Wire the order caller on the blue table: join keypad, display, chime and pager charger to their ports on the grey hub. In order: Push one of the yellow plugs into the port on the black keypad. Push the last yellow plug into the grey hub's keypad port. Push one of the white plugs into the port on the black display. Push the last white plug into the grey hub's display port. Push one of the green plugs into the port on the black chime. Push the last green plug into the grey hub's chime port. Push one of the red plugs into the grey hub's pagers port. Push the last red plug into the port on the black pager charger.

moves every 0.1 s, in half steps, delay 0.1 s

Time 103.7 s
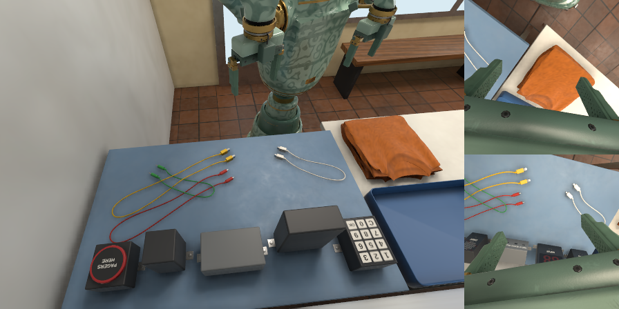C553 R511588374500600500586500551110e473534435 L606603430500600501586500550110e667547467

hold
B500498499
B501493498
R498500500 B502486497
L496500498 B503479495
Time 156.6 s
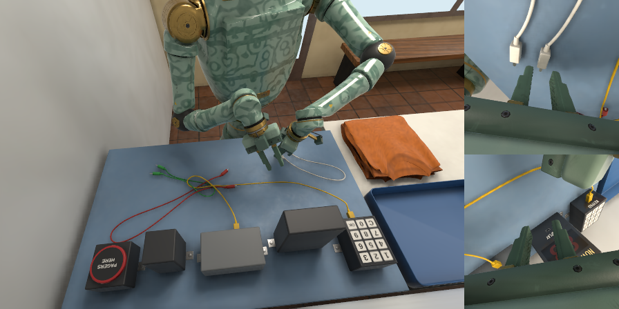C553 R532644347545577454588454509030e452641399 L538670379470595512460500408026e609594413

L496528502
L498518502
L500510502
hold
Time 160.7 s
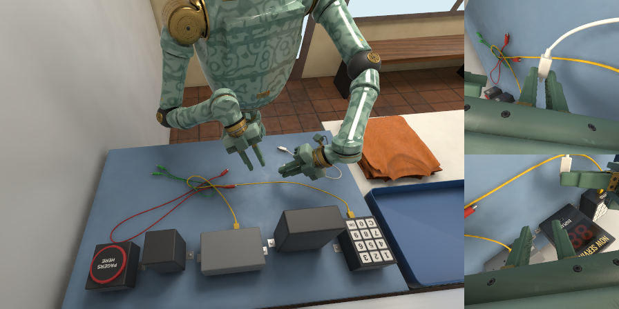C553 R517643346545577454588453508030e438639402 L537658349428569505563569465013e601598410

L499492476505466516500
L501492474503466516500
R512502501 L499490474503468518500
R532506499 L499492476503468518500
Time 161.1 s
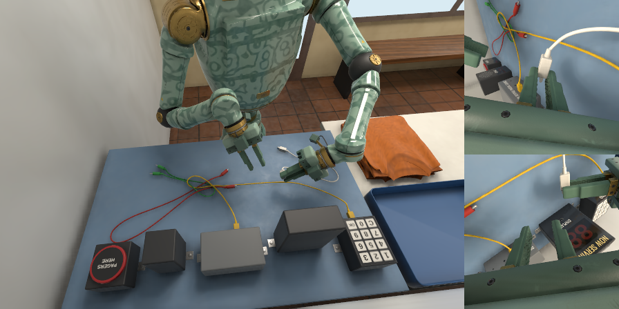C553 R517643346545577454588453509030e438639402 L537656343420559488561578484013e605601414

R548510496 L499492476501466518500
R558510495 L501492476499466518500
R556510496 L499492478499468516500
R548508498 L499494482499474512500
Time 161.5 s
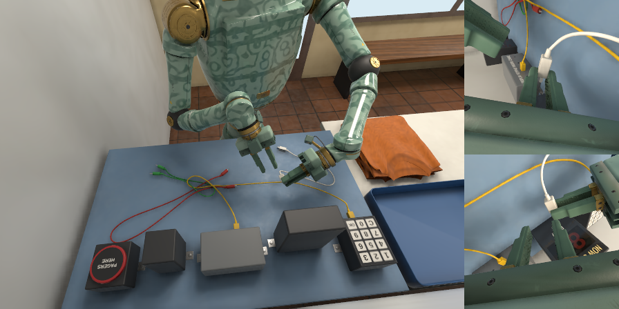C553 R528645345545577454588453509030e447641400 L537654338418548468551586499013e608606419

R532504499 L499496488500484510500
R512502501 L500496494498492504500
R502500500
L498498502500500500500
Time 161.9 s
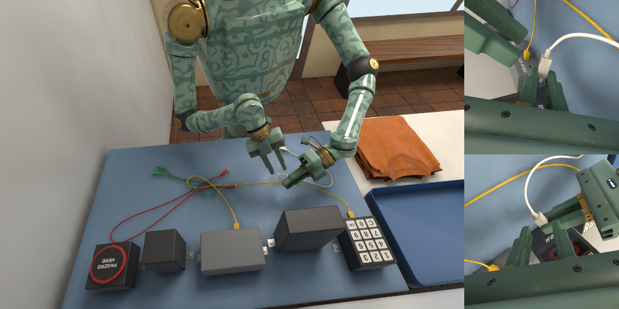C553 R534646345545577454588453509030e453641399 L537653335420544459547588504013e609608421

L500500502
R500502498498496500500
R502510496494488500500
R506518492490480500500
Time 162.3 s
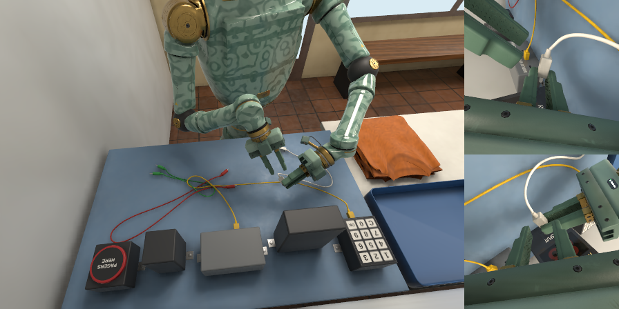C553 R534647345546576454588454511030e453641399 L537654336420544459547588504013e609609421

R506524490486474499500e451484482
R507526488484472497500e451482482
R509526488486476497500e461484484
R508520490490482498500e478490489
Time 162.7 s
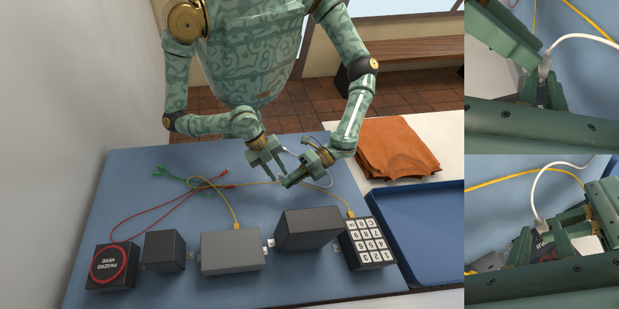C553 R536653342555571456583455532030e444638395 L537654336420544459547588504013e609609421

R508512490e494496494
R506506494e502498496
hold
R500500500
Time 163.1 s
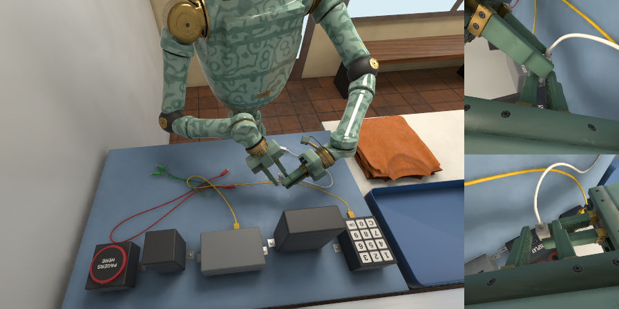C553 R538655340558569458581456538030e442637393 L537654336420544459547588504013e609608421

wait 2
R498498504
R498496508
R498496506
hold
